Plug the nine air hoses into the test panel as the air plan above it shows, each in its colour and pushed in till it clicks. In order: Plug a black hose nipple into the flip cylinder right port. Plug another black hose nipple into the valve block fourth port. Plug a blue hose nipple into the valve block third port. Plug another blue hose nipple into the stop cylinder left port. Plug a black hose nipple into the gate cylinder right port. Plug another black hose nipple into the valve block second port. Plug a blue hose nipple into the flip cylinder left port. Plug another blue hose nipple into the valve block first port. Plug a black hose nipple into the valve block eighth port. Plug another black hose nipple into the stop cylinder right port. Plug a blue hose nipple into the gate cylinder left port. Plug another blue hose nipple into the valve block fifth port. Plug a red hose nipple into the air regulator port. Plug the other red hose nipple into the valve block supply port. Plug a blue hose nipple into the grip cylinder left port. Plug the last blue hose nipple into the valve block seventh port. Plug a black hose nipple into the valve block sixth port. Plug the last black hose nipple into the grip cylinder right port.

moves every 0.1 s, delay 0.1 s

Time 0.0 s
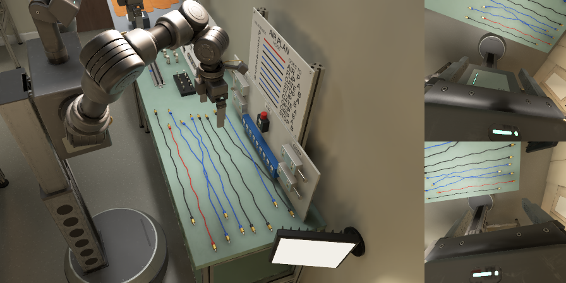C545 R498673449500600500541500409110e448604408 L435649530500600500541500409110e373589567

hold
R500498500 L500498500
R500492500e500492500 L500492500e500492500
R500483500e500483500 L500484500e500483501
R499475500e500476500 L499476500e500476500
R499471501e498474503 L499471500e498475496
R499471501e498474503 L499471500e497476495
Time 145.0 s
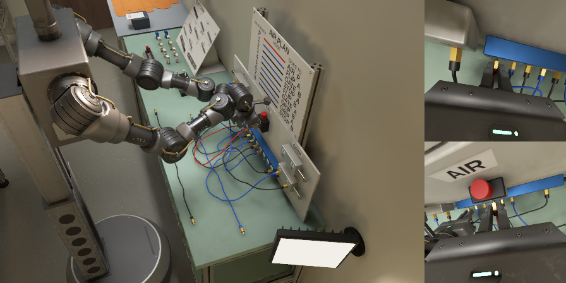C545 R543753522534590525531514406012e462726468 L531784557539591513532500405012e436714557

R512500504 L512500504
R513500504 L513500504
R513500504
hold
L512500504
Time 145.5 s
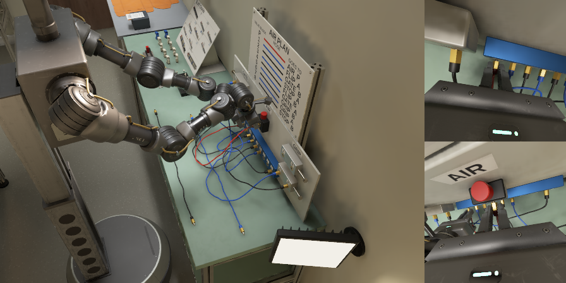C545 R544753523534590525531514406012e463725469 L531784557538592513532500405012e438711556

hold
hold
hold
R503500502500500499500 L503500501500500499500
R498500500500500500500 L498500499500500500500
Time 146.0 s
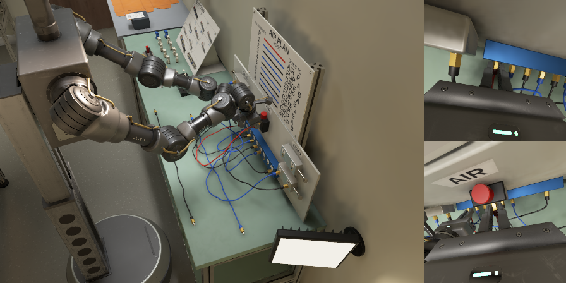C545 R544753523535590525531514406012e463725469 L532784558539591513533500405012e438710556

R497500500 L497500499
L497501499
L497501499
hold
hold
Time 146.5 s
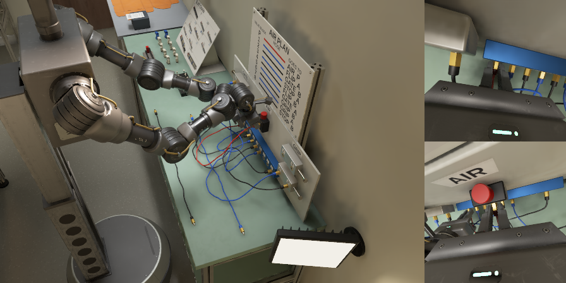C545 R544753523535590525531514406012e463726468 L532784558540591513533500406012e436714557

R499500501500499500510 L498500500500500501510
R499499501 L499499500500500500500
R498494500 L496495499
R495488497 L491488498
R489482493500501500500 L485477495
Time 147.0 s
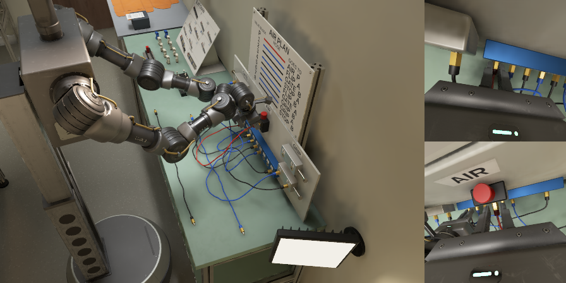C545 R544752523535590526532514406022e463726469 L532784558540591513533500406012e435714557

R481479486498502499500 L478465493
R471480472495503498500 L473450490
R466488458492505498500 L473448493
R466499448491508498500 L473450494500498500500
R468505444492511499500 L468458496500495501500
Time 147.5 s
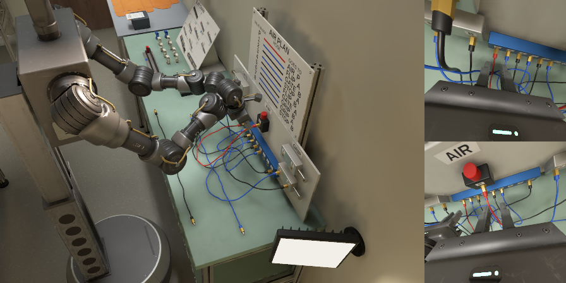C545 R533744511538591517527507404022e462731459 L522765554540590513533499405022e425724560

R469509441495516500500 L453470498500489501500
R469512438497521500500 L438479501500484501500
R471515436500525499500 L427489505500479501500e462524517
R475517436502527499500 L430494508499477501500e464519521
R486522435502529499500 L442501516499473500500e469513526
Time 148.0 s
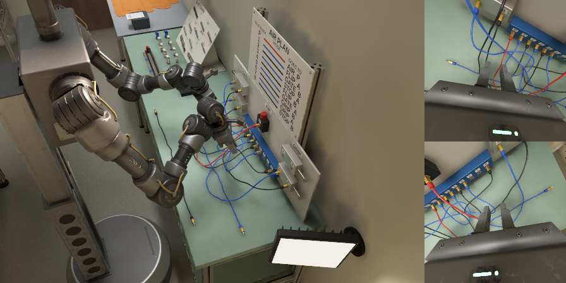C545 R519749482543590500496502400022e460737428 L496753554536591522554499416022e412735564

R496525436501531501508 L457506524498470498508
R505527440499531502500 L472509532497468496500
R509525445499531503500 L482510536496468495500
R511524449499529502500 L488513538496469496500
R511525450499530501500 L489518537497468498500
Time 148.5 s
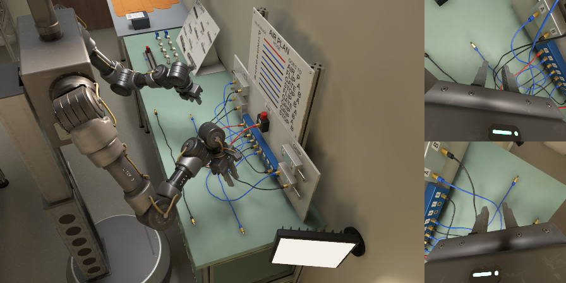C545 R519761453536591480448502415030e456736407 L480756567527590533587491452030e400738577

R511529453499529501500 L490529534498467501500
R511533457499529500500 L489541531499465505500
R509536467500526500500 L490550526500467508500
R507537476500524500500 L491552521501471508500
R505535484500521500500 L494547515501477505500
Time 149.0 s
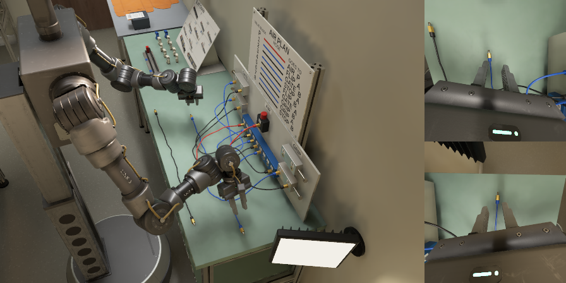C545 R524776432522591466415500448030e454735403 L475774582501592540600497505030e400736582

R504532489500517500500 L496538510500482502500
R502525493500513500500 L497526506500487500500
R501517496500509500500 L498517504500491500500
R500508498 L499508502
hold
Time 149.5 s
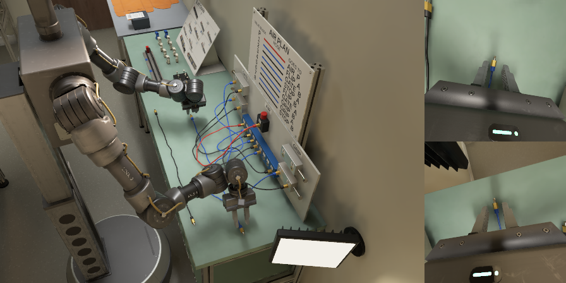C545 R526789428512592462405500470030e455737410 L473789586488591539595500530030e403736578

hold
hold
R500505501499499500495 L500505499500499500495
R500510502 L500510499
R500517503 L500517498499499500500
R500519503 L500519499
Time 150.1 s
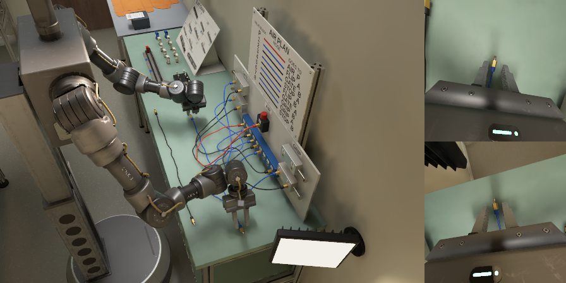C545 R526791428513591461405500469030e454738411 L473791586487591539595500531025e404736577

R500517502500499499500 L500518499
R500512500 L499512500
L499506499
hold
L500501500
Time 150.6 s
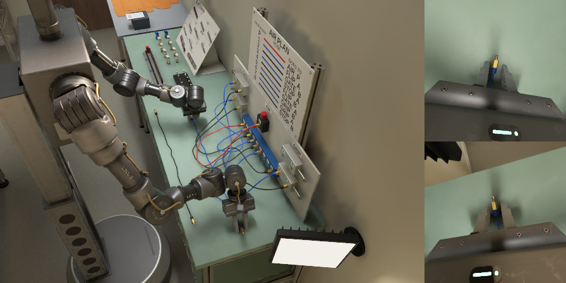C545 R526798429513591461405501469025e453739414 L473798586487592538595500531025e404737574

R500501500500500500475 L500501500500500500475
hold
hold
hold
hold
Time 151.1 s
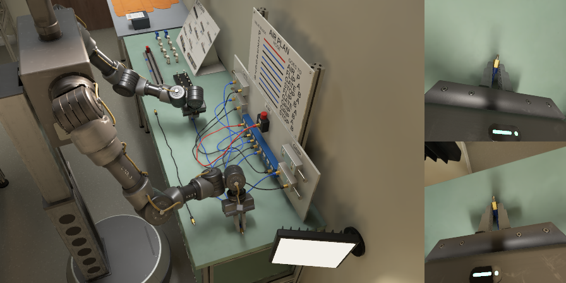C545 R526798429514591461405501468012e453739414 L473798585488592538595500531012e404737574

hold
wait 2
R500495500500499500500 L500495500500501500500
R500487501500496500500 L500487500500504500500
R500472501500492500500 L500472500500508500500
R499459501500488500500 L499459499500512500500
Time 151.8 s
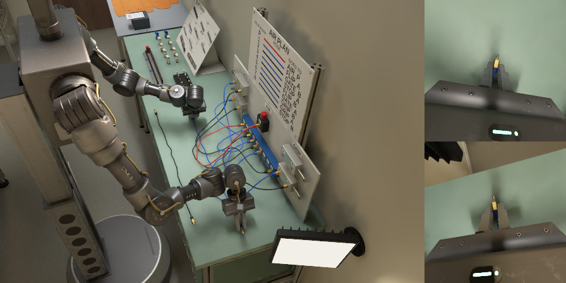C545 R526796429514591461406501467012e453739413 L473796585488592538596500530012e403737575

R496449500500485500500 L498449498500515499500
R491447499500483501500 L493447496500518499500
R475454494500478501500 L478454491500523496500
R457462489499474501500 L461463484500529493500e447513520
R441474485499472500500 L446474478500530493500
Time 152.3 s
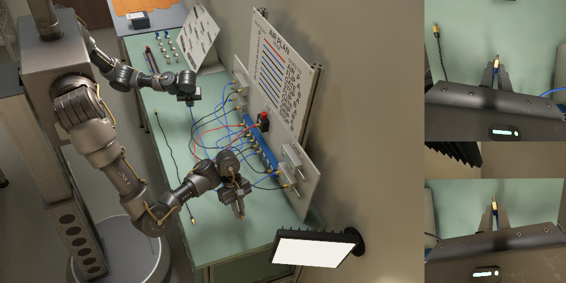C545 R523774429524591467418501443012e452735399 L471774583502592540600497503012e396737584

R436479484499472500500e451490448 L441479475500529495500
R442485486500475500500e454487456 L446485477501524498500
R454489489499480501500 L456490481501520499500
R470493493500486501500 L471494488501514500500
R481496496499491501500 L482497492500509501500
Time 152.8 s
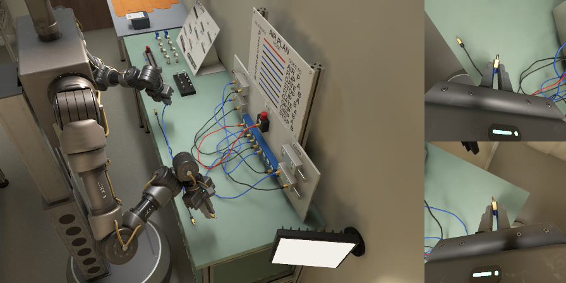C545 R496764422536591479448501414012e430731376 L446764573526590534591489460012e369741591

R491498498 L492498496
hold
L499500500
hold
hold
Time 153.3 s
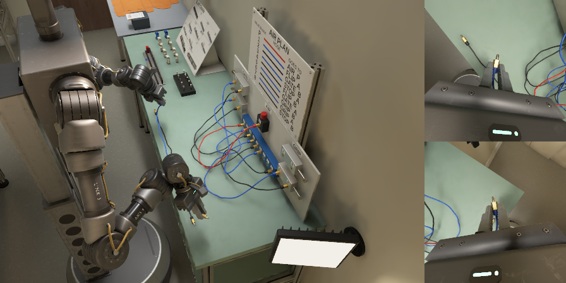C545 R491763421537591481455500410012e426729372 L441763570528591532588490453012e365741592

hold
hold
hold
B501500493
B504500480
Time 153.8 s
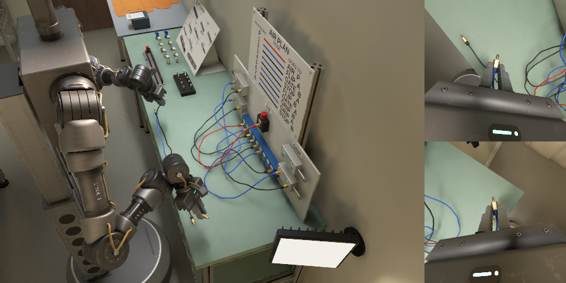C545 R491763421537591481455500411012e426729372 L441763570528591532588490453012e364741592

R499500499 L501500500 B507500463
L502500499 B509500450
L502500499500501500500 B511499440
L501500499 B512499433
R499500499 B512499430
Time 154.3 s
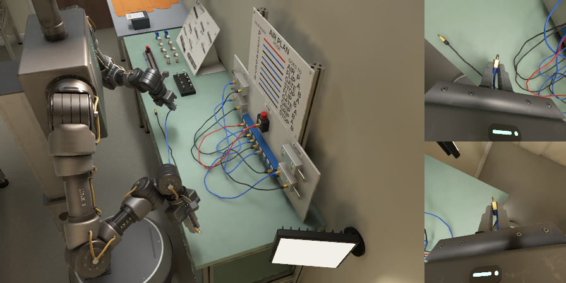C545 R484763405534591476443499418012e413729366 L456763560532591528580490441012e384741593

B511499433
B510499439
B509499447
B506500462
R501499501 B503500479
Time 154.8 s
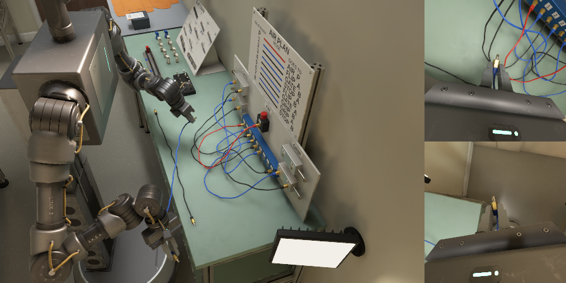C545 R468763383527591469426500433012e390729361 L478763540538591519564490424012e414741589

hold
R500499502 L498499502
hold
hold
hold
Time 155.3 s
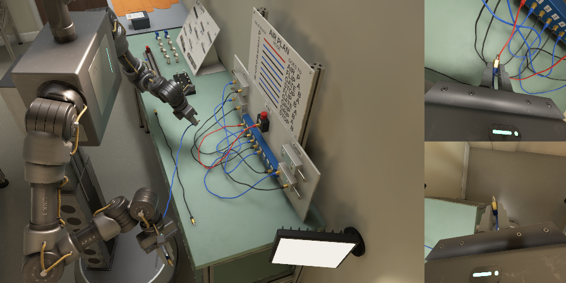C545 R466763380526591468423499436012e387729361 L480763537539591518561490421012e418741588

hold
hold
hold
hold
hold
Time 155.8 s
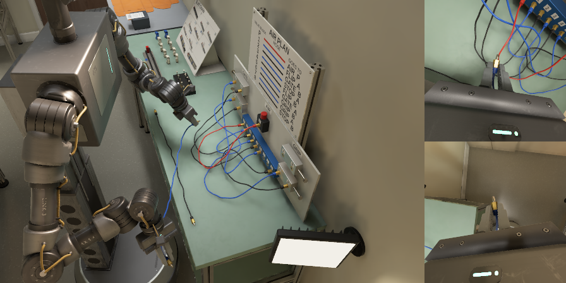C545 R465763380526591468423500436012e387729361 L480763537539591518561490421012e418741588

hold
hold
hold
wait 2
R504499504500498500500 L501500497
R509498510500496500500 L504500494
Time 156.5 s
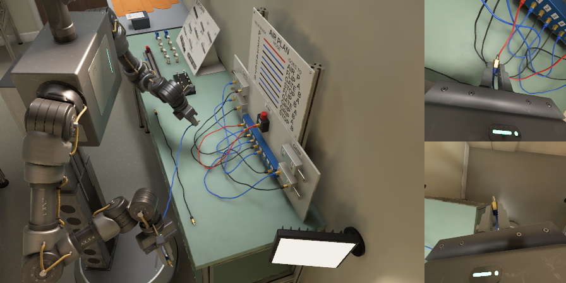C545 R465763380526591468423499436012e387729361 L480763537539591518561490421012e418741587

R518497520500492500500 L508500487501501501500
R527495529500488500500 L512500481501502501500
R537494540500483500500 L516499473500503500500
R544492548501480500500 L519499468498504498500
R549491554501478500500 L521498465498505498500
